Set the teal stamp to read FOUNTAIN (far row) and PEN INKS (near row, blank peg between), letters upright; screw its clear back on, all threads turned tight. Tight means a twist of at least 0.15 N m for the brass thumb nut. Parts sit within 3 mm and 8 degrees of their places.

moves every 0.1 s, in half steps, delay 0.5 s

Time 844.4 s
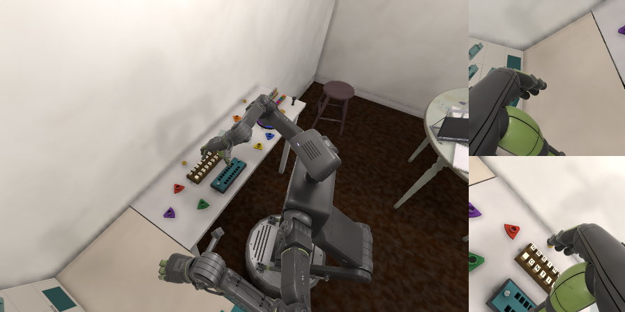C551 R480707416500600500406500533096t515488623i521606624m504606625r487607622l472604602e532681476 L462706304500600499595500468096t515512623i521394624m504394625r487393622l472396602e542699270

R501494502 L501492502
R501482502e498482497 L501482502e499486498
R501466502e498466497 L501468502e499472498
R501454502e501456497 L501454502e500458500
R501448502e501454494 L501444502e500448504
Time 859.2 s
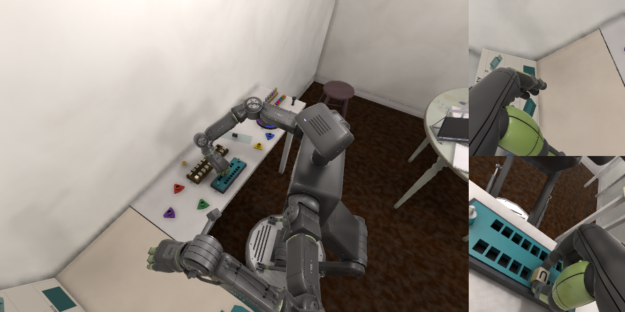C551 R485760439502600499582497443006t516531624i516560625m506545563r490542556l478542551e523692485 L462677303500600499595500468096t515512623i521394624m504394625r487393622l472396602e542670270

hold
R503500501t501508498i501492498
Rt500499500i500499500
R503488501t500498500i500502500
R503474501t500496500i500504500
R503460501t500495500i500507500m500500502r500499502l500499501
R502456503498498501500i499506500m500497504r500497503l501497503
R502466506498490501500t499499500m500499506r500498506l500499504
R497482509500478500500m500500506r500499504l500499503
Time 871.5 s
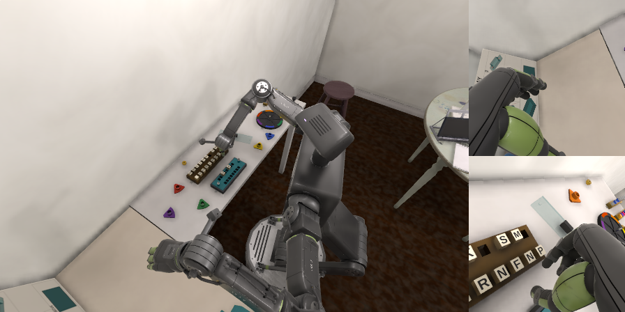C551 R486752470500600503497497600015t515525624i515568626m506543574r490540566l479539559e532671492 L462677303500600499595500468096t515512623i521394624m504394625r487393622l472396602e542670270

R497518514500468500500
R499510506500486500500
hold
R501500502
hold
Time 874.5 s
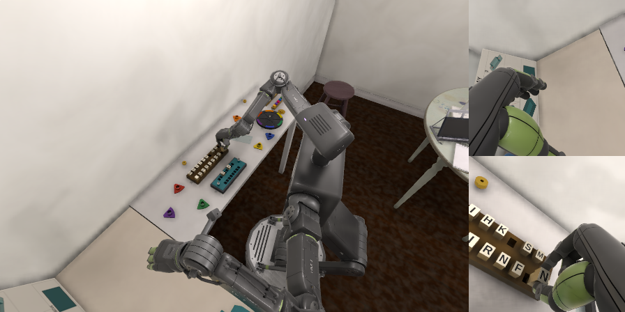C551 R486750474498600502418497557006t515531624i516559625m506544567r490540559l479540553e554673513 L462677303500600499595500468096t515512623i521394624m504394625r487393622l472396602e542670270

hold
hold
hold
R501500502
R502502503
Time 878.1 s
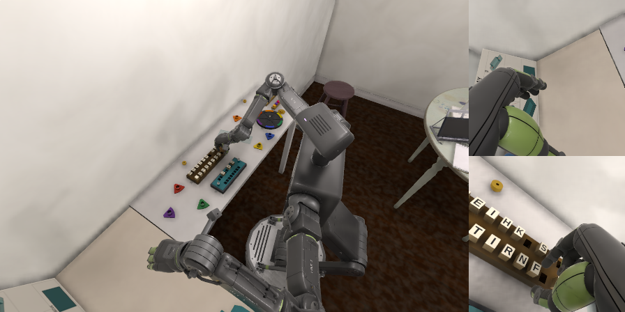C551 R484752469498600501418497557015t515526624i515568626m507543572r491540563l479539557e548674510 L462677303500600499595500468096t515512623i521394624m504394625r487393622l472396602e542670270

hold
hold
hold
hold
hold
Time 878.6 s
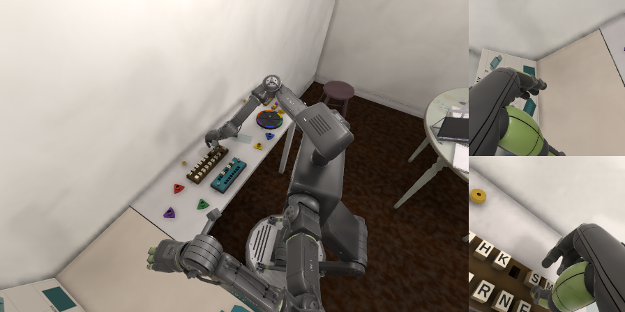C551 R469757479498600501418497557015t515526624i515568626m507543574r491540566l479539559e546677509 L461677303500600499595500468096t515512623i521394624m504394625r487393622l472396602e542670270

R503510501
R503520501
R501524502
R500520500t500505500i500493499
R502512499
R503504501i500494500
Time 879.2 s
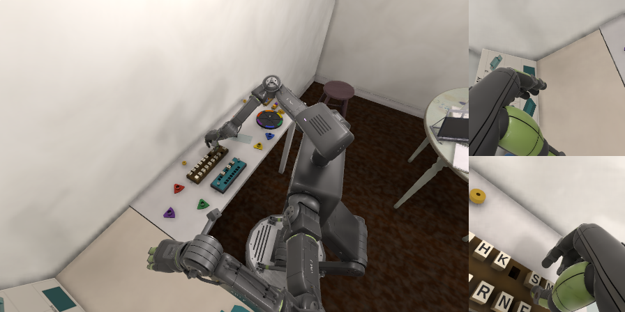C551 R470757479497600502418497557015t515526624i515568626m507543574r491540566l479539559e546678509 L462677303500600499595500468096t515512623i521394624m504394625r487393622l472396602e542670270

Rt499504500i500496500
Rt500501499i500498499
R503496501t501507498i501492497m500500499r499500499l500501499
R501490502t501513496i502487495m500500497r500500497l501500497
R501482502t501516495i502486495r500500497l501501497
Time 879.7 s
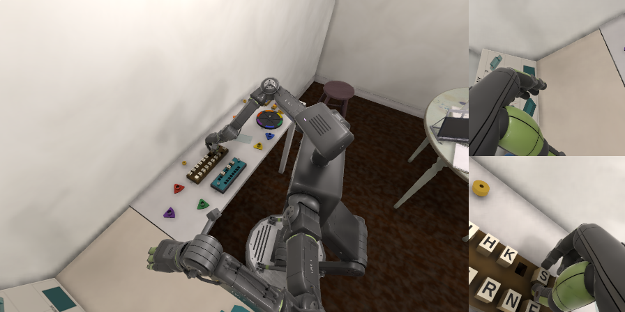C551 R469762479497600502418497557009t515529624i515563625m507543574r491540566l479539559e544681508 L462677303500600499595500468096t515512623i521394624m504394625r487393622l472396602e542670270

R503476501m500500497r500500497
R503470501m500500497r500500497l501500498
R503460501m500500497r500500497l500500498
R508444497i502486495m500500497r500500497l500500498
R518436491
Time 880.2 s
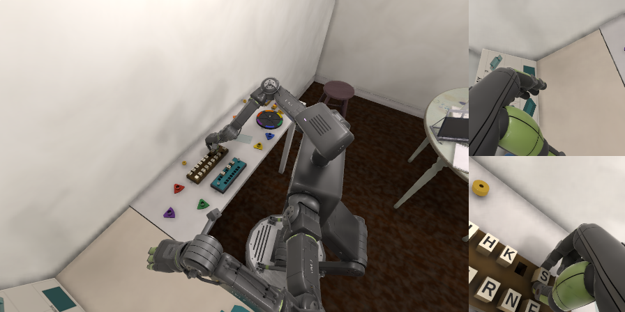C551 R470762479497600502418497557006t515531624i516560625m507544573r490540565l479539558e544680508 L462677303500600499595500468096t515512623i521394624m504394625r487393622l472396602e542670270

R537454476m500500497r500501497l500501498
R556478461e511478498
R572492449m500500497l500501498e508480497
R582498442m500501498r499501499
R585502440
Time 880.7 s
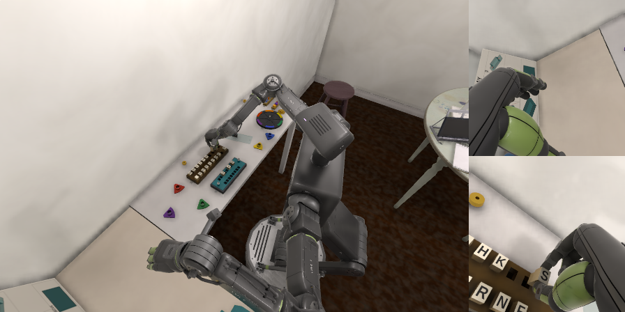C551 R470752479497600502418497557006t515532624i516560625m507544568r490540560l479540555e547676509 L461677303500600499595500468096t515512623i521394624m504394625r487393622l472396602e542670270

R584504439t502515495m500501499r499501499l500501499
R579520442
R572538449
R553540464e463516479
R532532479e471512481
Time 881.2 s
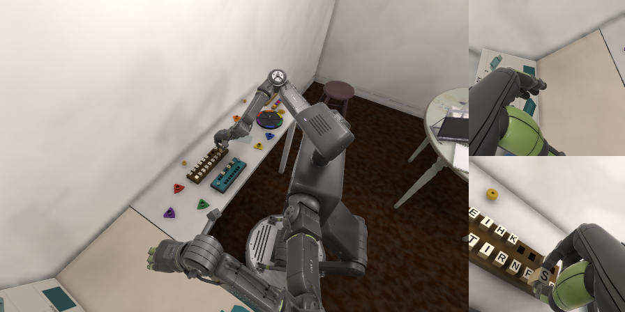C551 R485746468497600502418497557006t515532624i516560625m507544564r490541557l478541552e550670509 L462677303500600499595500468096t515512623i521394624m504394625r487393622l472396602e542670270

R515518490
hold
hold
hold
hold
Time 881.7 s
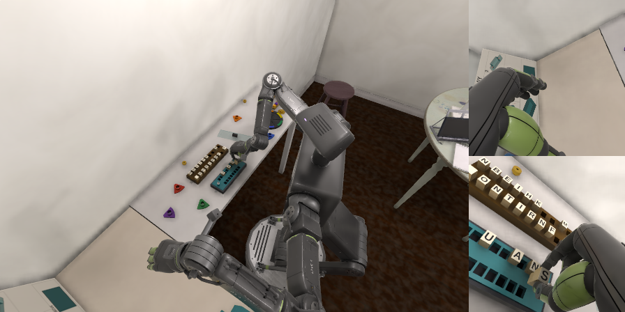C551 R504752453497600502418496557006t515532624i516560625m507545563r490542556l478542551e543672505 L462677303500600499595500468096t515512623i521394624m504394625r487393622l472396602e542670270

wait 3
R501502502
R501506502
R501508502
R501508502
R503510501
R503510501
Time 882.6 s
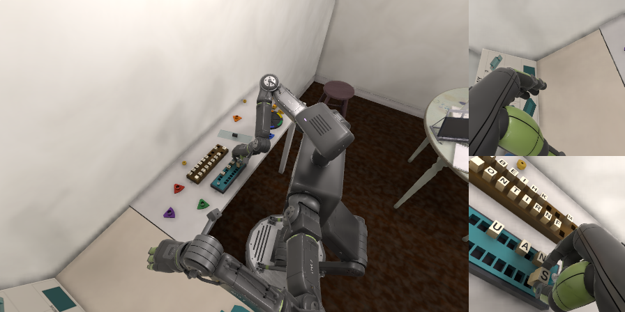C551 R506755452497600502418497557006t515532624i516560625m507545563r490542556l478542551e541673503 L462677303500600499595500468096t515512623i521394624m504394625r487393622l472396602e542670270

R501508502
R501506502
R501508502
R501508502
R501508502
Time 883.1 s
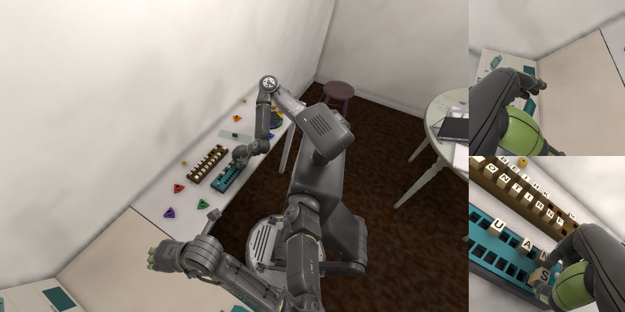C551 R506757452497600502418497557006t515532624i516560625m507545563r490542556l478542551e540675503 L462677303500600499595500468096t515512623i521394624m504394625r487393622l472396602e542670270

R503508501
R503506501
R501502502
hold
hold
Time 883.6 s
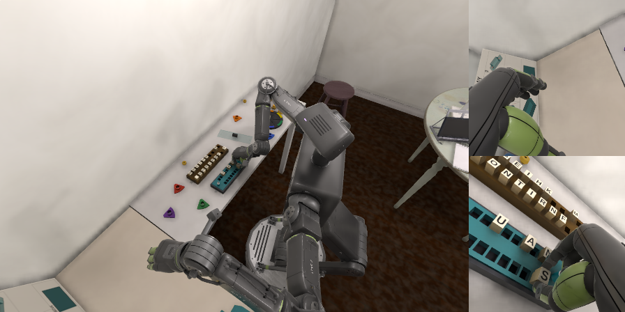C551 R506760452497600502418497557006t515532624i516560625m507545563r490542556l478542551e539676503 L462677303500600499595500468096t515512623i521394624m504394625r487393622l472396602e542670270

R501500502t502511497i502489497r500501500
Rt501504499i501496499
R501490502t500499500i500501500r500499500
R501474502t500497500i500503500r500499500
R501460502t500497500i500503500
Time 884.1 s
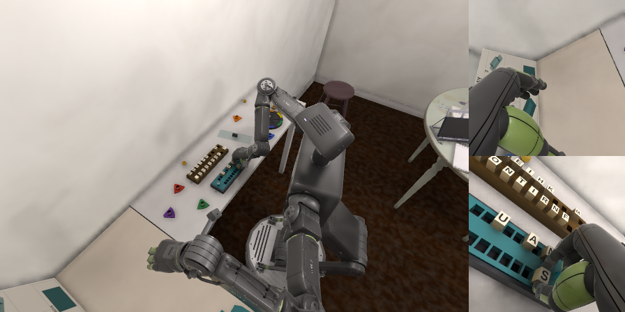C551 R506761452497600502418497557006t515532624i516560625m507545563r490542556l478542551e539677503 L462677303500600499595500468096t515512623i521394624m504394625r487393622l472396602e542670270

R497454502
R479464504i500502500m500499503r500499502l500499501
R457480507t499498500i499503500m500499507r500498503l501497503
R432494508m499498507r500499506l500499504
R413498509l500499503
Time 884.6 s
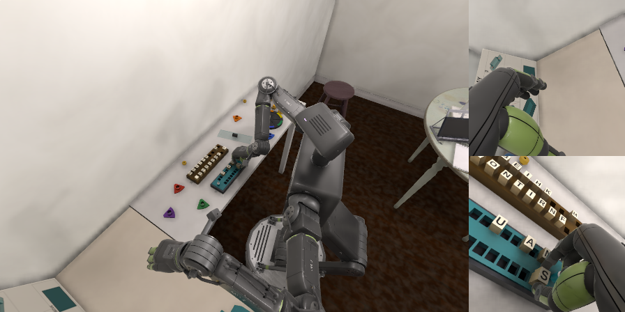C551 R506758452497600502418497557010t515529624i516563625m507545563r490542556l478542551e540676503 L462677303500600499595500468096t515512623i521394624m504394625r487393622l472396602e542670270

R404498510i500501500m500499503r500500503l500500502e477502479
R402500511t500499501m500500502r500500502l500500503e474502474
R409508511m500500502r500500502
R418516510m500500502r500500502l501500502
R442520506m500501502r500500502l501500501
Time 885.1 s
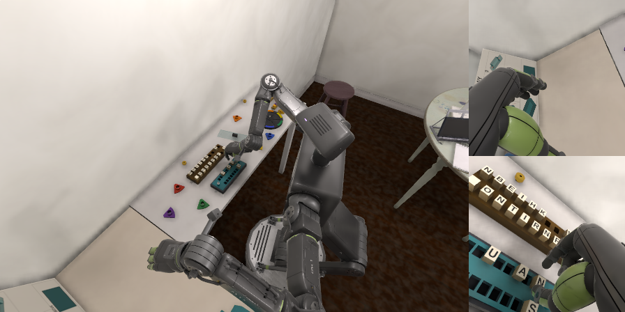C551 R495752453498600502418497557013t515527624i515567625m506543570r490540561l478540554e541672503 L462677303500600499595500468096t515512623i521394624m504394625r487393622l472396602e542670270

R466520506r500500502l501500501
R486512504l500500501
hold
Rl500499501
hold
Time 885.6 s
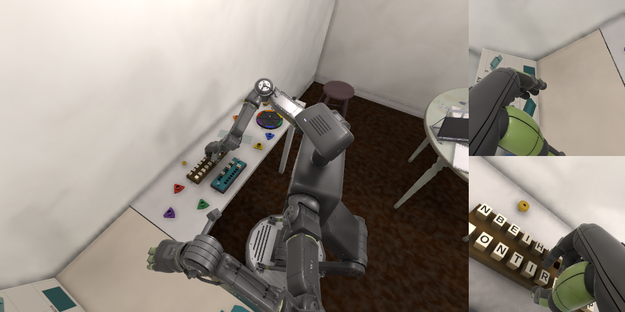C551 R470754456498600502418497557015t515526625i515568625m506542573r490540564l478540558e535674497 L462677303500600499595500468096t515512623i521394624m504394625r487393622l472396602e542670270

hold
hold
hold
hold
hold
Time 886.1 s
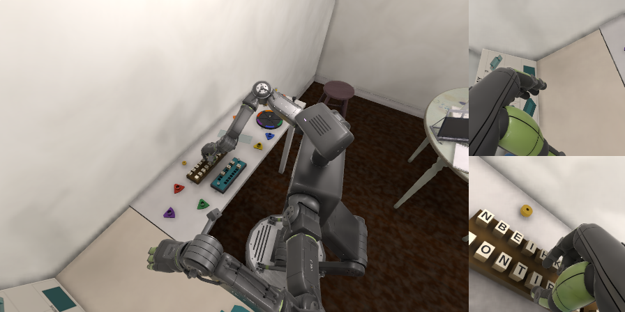C551 R467757456497600502418497557015t515526625i515568625m506543574r490540566l478539560e532677495 L462677303500600499595500468096t515512623i521394624m504394625r487393622l472396602e542670270

R503510501
R504520502
R504524502
R501522502t500506500i500496500
R501512502
R503504501t500506500i500496500
R503500501t500506500i500495500
Rt500506499
R501494502t500502499i500499500
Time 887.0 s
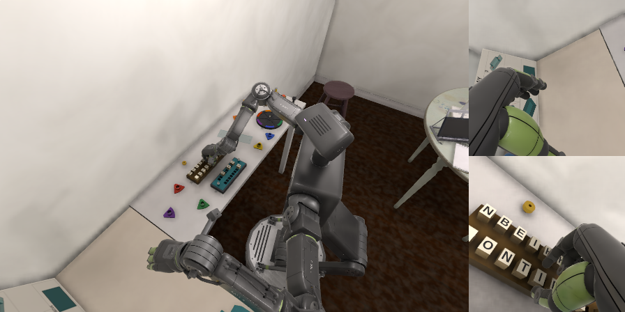C551 R467760456497600502418497557015t515526625i515568625m506543574r490540566l478539560e532679495 L462677303500600499595500468096t515512623i521394624m504394625r487393622l472396602e542670270

R501490502t501507497i501494498r500500499l501500499
R501484502t501513496i502487496m500500497r500500497l501500497
R501478502t502517494i503483494
R504472502m500500497r500500497l501500497
R504464502t502517495m500500497r500500497l501501497
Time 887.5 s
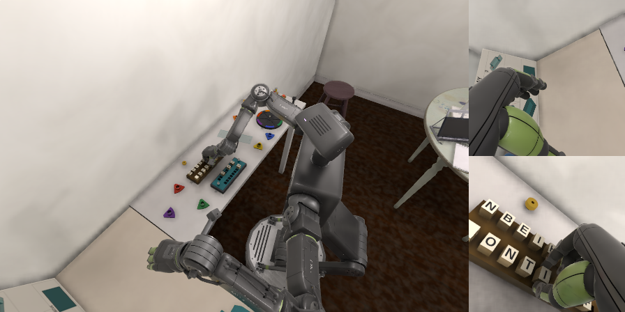C551 R467762456497600502418497557006t515532625i515563626m506543574r490540566l478539560e531680495 L462677303500600499595500468096t515512623i521394624m504394625r487393622l472396602e542670270

R510456501m500500497
R518454498m500500497r500500497l500500498
R537468498m500500497r500501497l500500498
R557486499
R574496497m500500497r500501498l500501498
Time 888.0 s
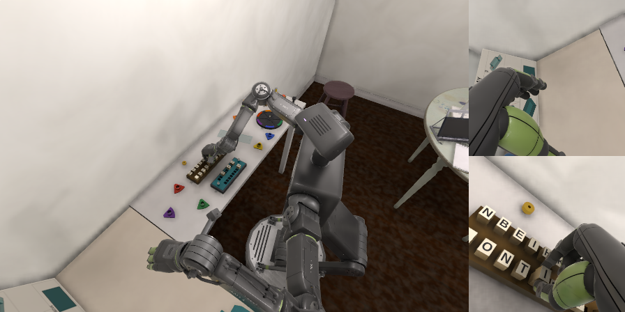C551 R467758456497600502418497557004t515534624i516562625m507544571r490540563l479539557e532678496 L462677303500600499595500468096t515512623i521394624m504394625r487393622l472396602e542670270

R583498496e524486518
R582504495e520490516
R573508496m500501498r500501499l500501499e515496512
R553508497
R533504500
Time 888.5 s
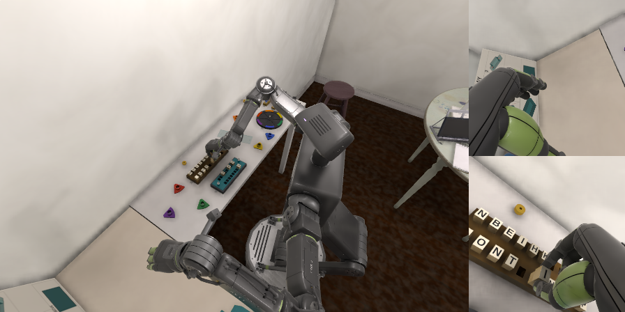C551 R474750456497600502418497557004t515534624i516562625m507544566r490540559l479540553e537673499 L462677303500600499595500468096t515512623i521394624m504394625r487393622l472396602e542670270

R517502501r499501499
hold
R501500502
hold
hold
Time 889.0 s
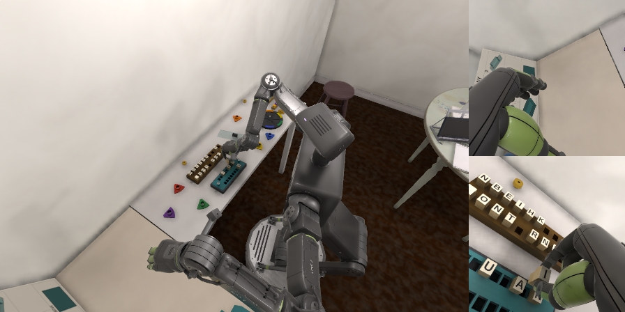C551 R494751454497600502418496557005t515534624i516562625m507545563r490541557l478541551e542671503 L462677303500600499595500468096t515512623i521394624m504394625r487393622l472396602e542670270

hold
R503500501
R503504498501500502500
R503508498
R503510501501500502500
R503510501
R503508501
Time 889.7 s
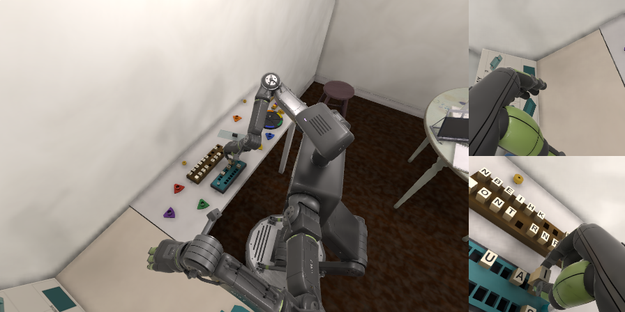C551 R495751454497600502418497557005t515534624i516562625m507545563r490542556l478541551e542671503 L462677303500600499595500468096t515512623i521394624m504394625r487393622l472396602e542670270

R503508501
R501508502
R501508502
R501508502
R501510502
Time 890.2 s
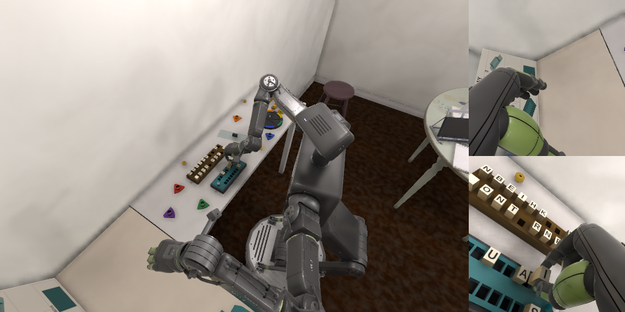C551 R496754454496600503418495557005t515534624i516562625m507545563r490542556l478541551e541673503 L462677303500600499595500468096t515512623i521394624m504394625r487393622l472396602e542670270

R501510502
R501508502
R501508502
R503508501
R503508501
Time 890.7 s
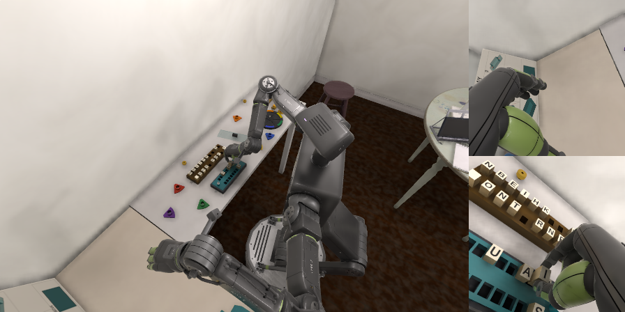C551 R496757454496600503418495557005t515534624i516562625m507545563r490542556l478541551e540674502 L462677303500600499595500468096t515512623i521394624m504394625r487393622l472396602e542670270

R503508501
R501508502
R501506502t503516495r500501499
hold
R503500501
